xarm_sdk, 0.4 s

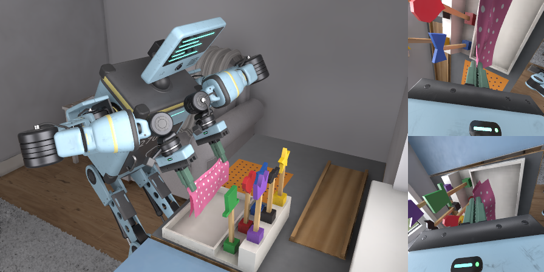R 498 -229 188, 48 12 -87, -85 -15 -50, 2. L 460 -29 186, 50 6 -86, -85 -13 -50, 2. Base. Camera 1098 -893 774, -58 70 -42, 76 64 1
right.set_servo_cartesian([498.2, -228.9, 188.0, -150.1, 1.8, -78.8])
right.set_gripper_position(15)
left.set_servo_cartesian([459.9, -28.8, 185.9, -149.7, -1.0, -81.8])
left.set_gripper_position(15)
base.move(0.0, 0.0, 0.0)

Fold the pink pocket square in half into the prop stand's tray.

right.set_servo_cartesian([498.5, -228.4, 188.0, -150.2, 1.8, -78.8])
right.set_gripper_position(0)
left.set_servo_cartesian([459.9, -28.5, 185.8, -149.7, -1.0, -81.8])
left.set_gripper_position(19)
base.move(0.0, 0.2, 0.1)
